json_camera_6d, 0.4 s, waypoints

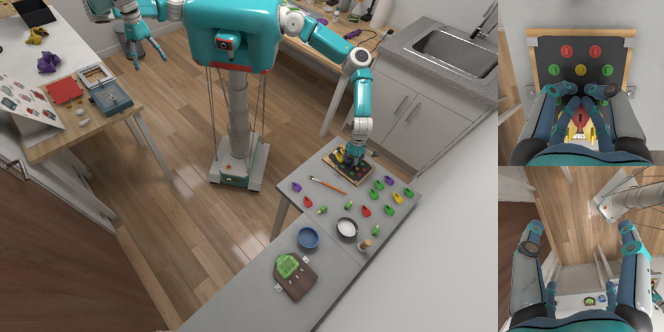R -383 -410 899, 0 55 83, 98 18 -11, 126, tips 0 -73 123, 72 0 123, 0 72 123, -72 0 123. L 483 -20 1133, 13 66 74, -7 75 -66, 12, tips 0 16 123, 16 0 123, 0 -10 120, -10 0 120. Base. Camera 965, 1 -55 -83
{"right": {"position": [-0.383, -0.410, 0.899], "rotation": [0.215, -0.814, 0.539, 0.977, 0.182, -0.115], "gripper": 0.126, "thumb": [0.000, -0.073, 0.123], "index": [0.072, 0.000, 0.123], "middle": [0.000, 0.072, 0.123], "ring": [-0.072, 0.000, 0.123]}, "left": {"position": [0.483, -0.020, 1.133], "rotation": [0.990, -0.034, -0.137, -0.066, 0.748, -0.660], "gripper": 0.012, "thumb": [0.000, 0.016, 0.123], "index": [0.016, 0.000, 0.123], "middle": [0.000, -0.010, 0.120], "ring": [-0.010, 0.000, 0.120]}, "base": [0.000, 0.000, 0.000]}

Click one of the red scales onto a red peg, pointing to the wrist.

{"right": {"position": [-0.381, -0.409, 0.898], "rotation": [0.215, -0.815, 0.538, 0.977, 0.183, -0.113], "gripper": 0.126, "thumb": [0.000, -0.073, 0.123], "index": [0.072, 0.000, 0.123], "middle": [0.000, 0.072, 0.123], "ring": [-0.072, 0.000, 0.123]}, "left": {"position": [0.444, -0.029, 1.098], "rotation": [0.977, 0.073, -0.199, -0.186, 0.744, -0.642], "gripper": 0.029, "thumb": [0.000, 0.015, 0.123], "index": [0.016, 0.000, 0.123], "middle": [0.000, -0.026, 0.127], "ring": [-0.024, 0.000, 0.127]}, "base": [0.000, 0.000, 0.000]}
